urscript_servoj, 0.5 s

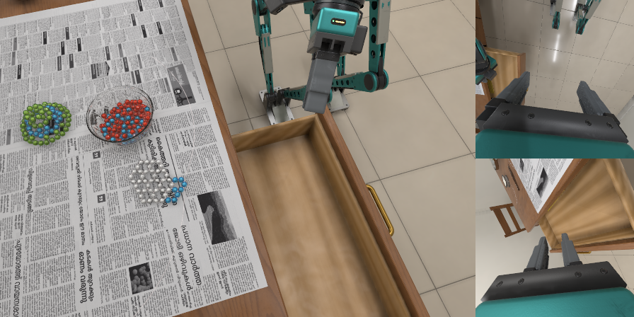R joints 31 47 -24 117 16 -93 -34, 528 -359 862, 68 -37 -64, -57 29 -77, 28. L joints 124 -2 -93 69 -56 98 -107, 402 -79 1053, 0 0 -100, 0 100 0, 94. Torso joints 74. Camera 753 -544 1253, -40 11 -91, 28 96 0
servoj([0.5427, 0.8283, -0.4269, 2.0501, 0.2710, -1.6225, -0.5936]) # right
rq_move(178) # right
servoj([2.1704, -0.0425, -1.6300, 1.2057, -0.9783, 1.7039, -1.8714]) # left
rq_move(0) # left
set_torso([0.074])

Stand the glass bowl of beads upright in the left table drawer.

servoj([0.0748, 1.2312, 0.0952, 2.0059, 0.8724, -1.3738, -0.8934]) # right
servoj([2.1709, -0.0431, -1.6301, 1.2046, -0.9784, 1.7047, -1.8718]) # left
